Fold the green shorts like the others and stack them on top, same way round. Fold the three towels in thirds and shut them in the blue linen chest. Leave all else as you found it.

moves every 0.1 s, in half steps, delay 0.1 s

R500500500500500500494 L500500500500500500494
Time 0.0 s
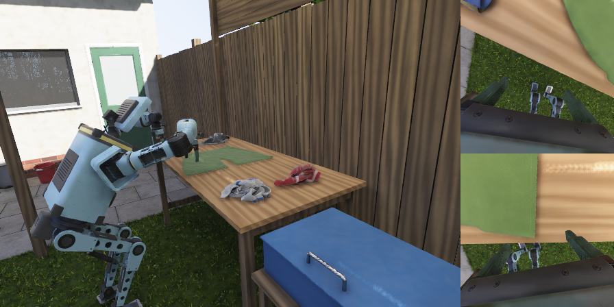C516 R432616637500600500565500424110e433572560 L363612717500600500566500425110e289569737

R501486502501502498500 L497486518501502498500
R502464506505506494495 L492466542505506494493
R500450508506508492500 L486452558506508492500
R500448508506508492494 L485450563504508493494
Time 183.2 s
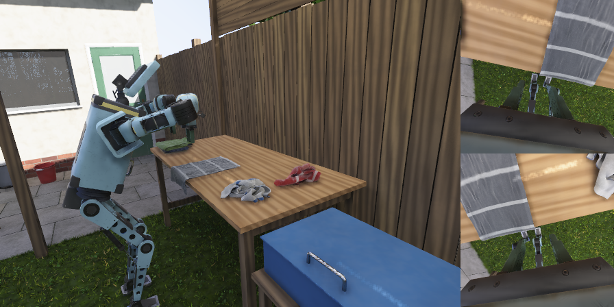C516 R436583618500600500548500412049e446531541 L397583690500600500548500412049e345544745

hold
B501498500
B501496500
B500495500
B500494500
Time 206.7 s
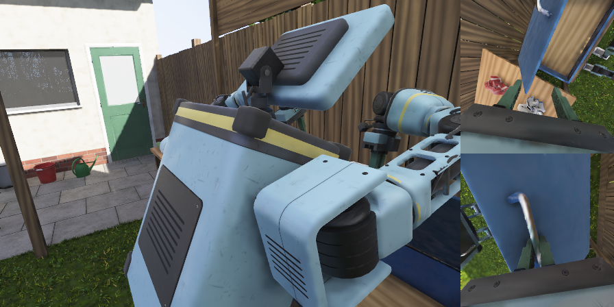C516 R601579441481598489586522546012e605533371 L556556482530594516427534440061e488530525

R523486514499500504500
R518490511499500502500
hold
hold
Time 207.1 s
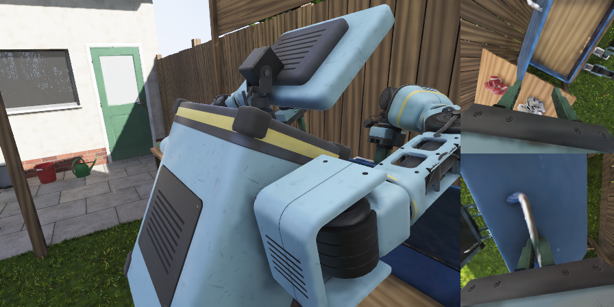C516 R606575444477597487585526546012e602533376 L556556482530594516427534440061e488530525

hold
L518510505505506494496
L538520509510512491492
L543524510512514492500
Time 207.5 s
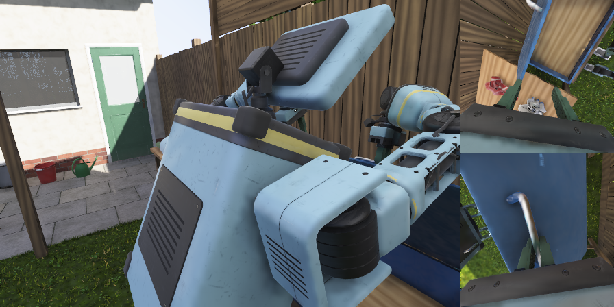C516 R607575444478597487585526546012e602533376 L557556482532593517427536442057e488530525

L539524511512514492497
L533526513512514490500
L529528512512514490500
L526532511507508494500
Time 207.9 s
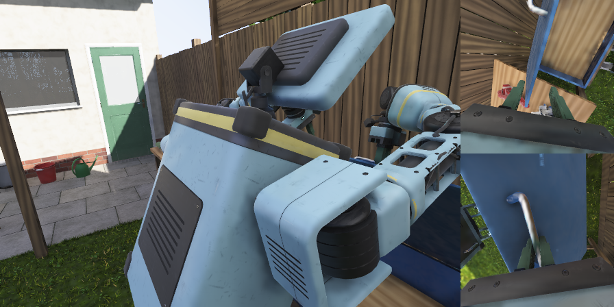C516 R607575444478597487585526546012e602533376 L566562485540589522424545454050e491534525

L522536510503502497497
L520538511501500498500
L517538509
L515532508499500498500
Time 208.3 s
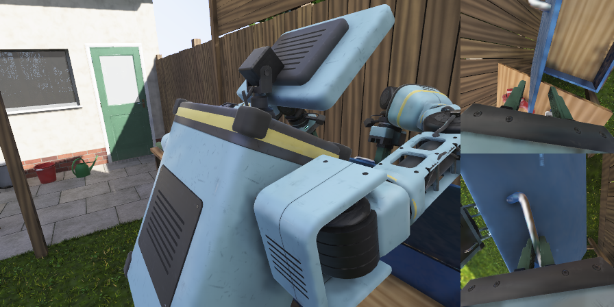C516 R607575444478597487585526546012e602533376 L571570487543587524424549459047e492538526

L511520507499500498493
L506510505
L503504503500500500493
L502500501
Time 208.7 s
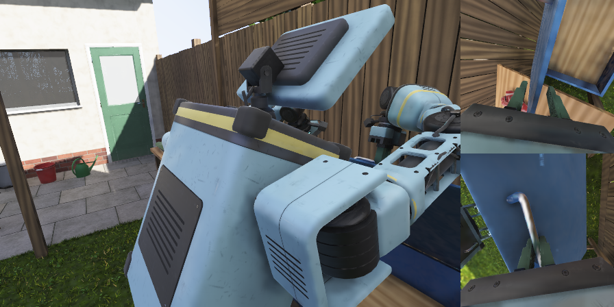C516 R607575444478597487585526546012e602533376 L573575489544587523424550459040e492541526

L502498501500500500493
hold
L500500500500500500496
hold
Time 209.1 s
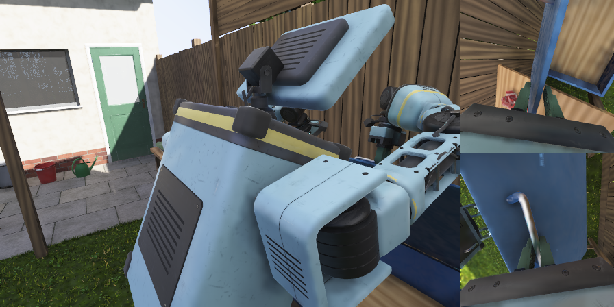C516 R607575444478597487585526546012e602533376 L574575489544587524424550459026e492541526

hold
R501496502
hold
hold
hold
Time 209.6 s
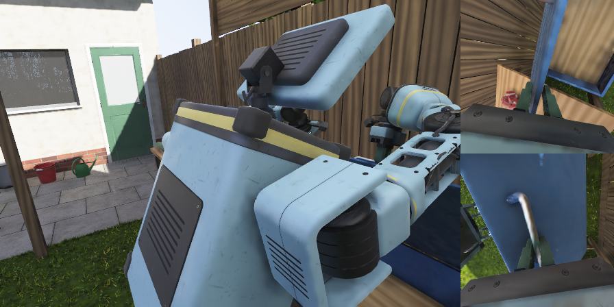C516 R607575444478597487585526546012e602533376 L574575489544587524424550459022e493541526

R500496500500500500500
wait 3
R500496500500500500510
R500502500
R500506500
R501508502
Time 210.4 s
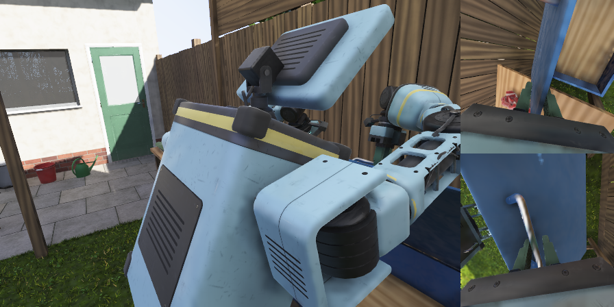C516 R606575444478597488585526546022e602533376 L574575489544587524424550459022e493541526

hold
R502506501500500500490
hold
hold
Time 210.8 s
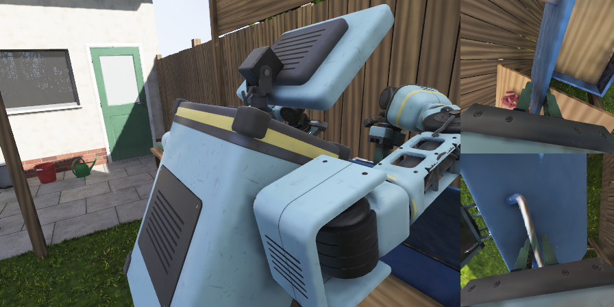C516 R606575444478597487585526546013e602533376 L574575489544586524424550459022e492541526

R504506501500500500511
R507506502
hold
R507492502
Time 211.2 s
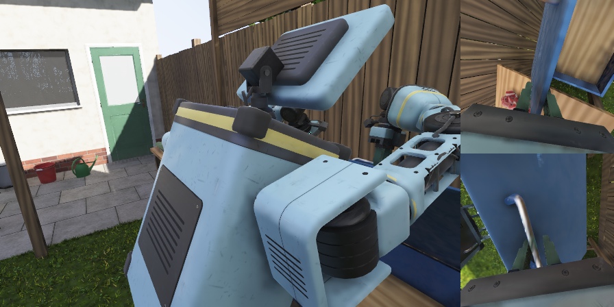C516 R607576444477597488585526546025e602533376 L574575489544587523424550459022e493541526

R510478505
R512462507
R512452507
R510450497504504493500
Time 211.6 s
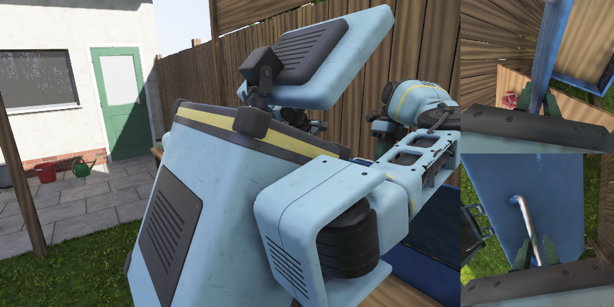C516 R608570445477597488585526546024e601532378 L574575489544587524424550459022e493541526

R507454483509510481504
R509458462513514473500e527458423
R508460443513516473506e528458404
R505466434513516475500
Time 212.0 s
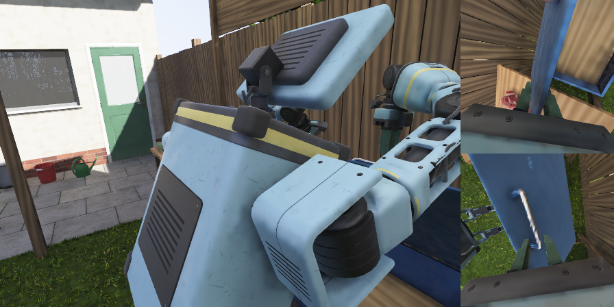C516 R610561442489599494590512541028e602524370 L574575489544587523424550459022e492541526

R501476435513514475500
R498486438509518483500
R493496443504524493503
R490500447502528499500
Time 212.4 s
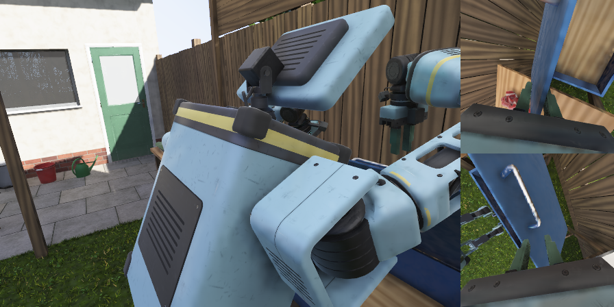C516 R611555426508600504596491527033e607519350 L574575489544586523424550459022e492541526

R486502448501530502500
R486502448501530504500e500492450
R486502448503530503504
R486502448502530501500
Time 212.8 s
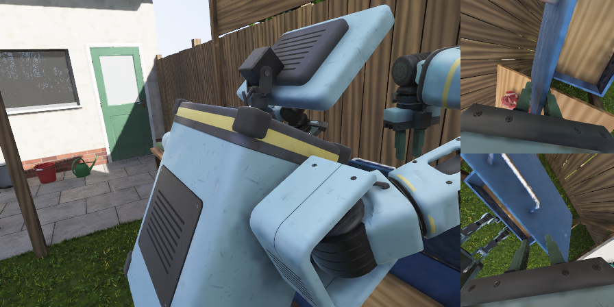C516 R608555414508600504600492504037e608518338 L574575489544586523424550459022e492541526

R484504448501530502500
R483502449501530502500
R481504449502530501503
R479506450502530501500
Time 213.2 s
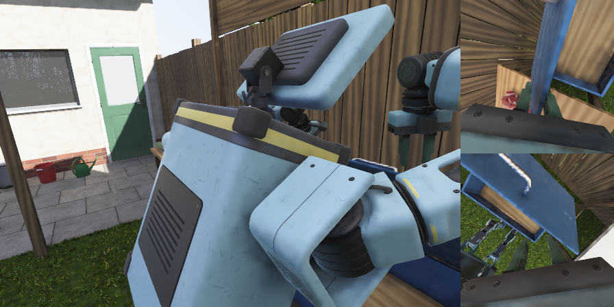C516 R605556404508600504598493484037e607518326 L574575489544586523424550459022e492541526

R478506448501530504500
R476508449501528504500
R475510451502528501503e485500450
R473510452502530501500
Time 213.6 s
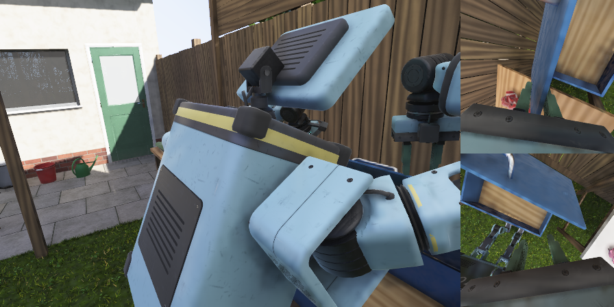C516 R599558391508600504591495459043e606519315 L574575489544586524424550459022e492541526

R473512452502530501500
R471514452501530502500
R469516453501530502500
R478512467501522502500
